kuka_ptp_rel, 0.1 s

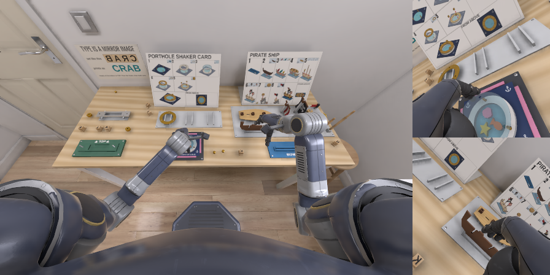R joints 69 26 -62 115 30 -88 -2, 452 -257 143, 0 0 -100, 98 18 0, 96, tips 15 -12 123, 21 106 124, 4 106 125, -13 107 122, -28 104 102. L joints 48 21 -87 103 -9 -80 57, 458 99 42, 3 -4 -100, -97 -23 -2, 95, tips 14 4 124, 21 -108 123, 3 -104 127, -9 -37 59, -21 -38 54. Torso joints 580. Base. Head 0 58. Camera 102 -1 666, 53 0 -85, 0 -100 0

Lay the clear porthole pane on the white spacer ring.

L: PTP_REL {A1 3.81, A2 -1.12, A3 -2.25, A4 0.23, A5 0.17, A6 2.35, A7 -0.62}
L: GRIP(80.3)
